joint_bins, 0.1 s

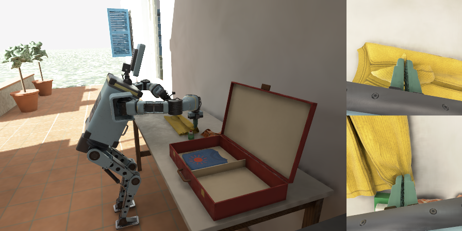R joints 121 31 -96 78 91 -84 -43, 605 -199 847, 0 -1 -100, 100 0 0, 3. L joints 124 39 -99 118 49 -77 86, 571 141 896, 63 -1 -77, -1 -100 1, 4. Torso joints 355. Base. Camera -64 -1702 1480, 29 90 -31, 95 -32 -3

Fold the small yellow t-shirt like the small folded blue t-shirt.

127 127 128 124 128 128 126 0 130 127 130 122 134 129 122 14 128 128 128 128
